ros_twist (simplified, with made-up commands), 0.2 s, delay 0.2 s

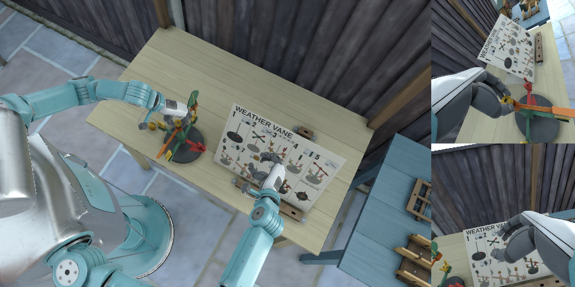R 572 -272 332, 7 76 -64, 100 -8 0, 30, tips 15 24 124, 24 69 125, 7 69 125. L 475 29 224, -6 -2 -100, -89 46 4, 17, tips 15 -27 125, 24 -58 126, 7 -61 124. Base. Camera 300 -429 1266, 21 28 -94, 79 -61 -1

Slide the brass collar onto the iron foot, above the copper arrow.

right_twist: {linear: {x: 0.000, y: 0.000, z: 0.000}, angular: {x: 0.00, y: 0.00, z: 0.00}}
right_gripper: {position: 0.030}
right_thumb: {thumb_x: 0.000, thumb_y: 0.000, thumb_z: 0.000}
right_index: {index_x: 0.000, index_y: 0.000, index_z: 0.000}
right_middle: {middle_x: 0.000, middle_y: 0.000, middle_z: 0.000}
left_twist: {linear: {x: -0.005, y: -0.001, z: -0.007}, angular: {x: -0.08, y: -0.10, z: 0.00}}
left_gripper: {position: 0.002}
left_thumb: {thumb_x: -0.001, thumb_y: -0.006, thumb_z: 0.000}
left_index: {index_x: 0.000, index_y: 0.000, index_z: 0.000}
left_middle: {middle_x: 0.000, middle_y: 0.000, middle_z: 0.000}
cmd_vel: {linear: {x: 0.000, y: 0.000}, angular: {z: 0.00}}
